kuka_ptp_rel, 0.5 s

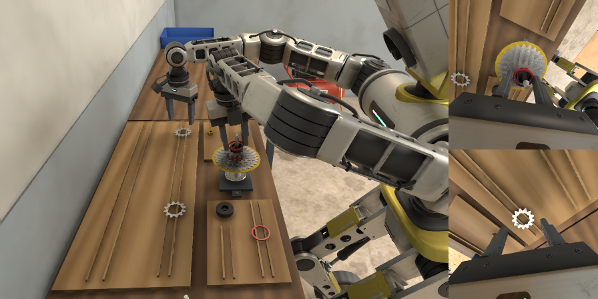R joints 102 29 -111 47 108 -87 -49, 597 -289 76, -1 0 -100, 90 -43 0, 69. L joints 110 0 -100 72 120 -89 -6, 419 -66 130, -14 -2 -99, -96 -25 14, 41. Torso joints 294. Base. Camera 428 584 554, 2 -82 -57, -100 -4 1

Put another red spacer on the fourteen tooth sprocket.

L: PTP_REL {A1 3.04, A2 0.32, A3 -2.36, A4 6.09, A5 -2.68, A6 4.46, A7 4.40}
L: GRIP(31.2)
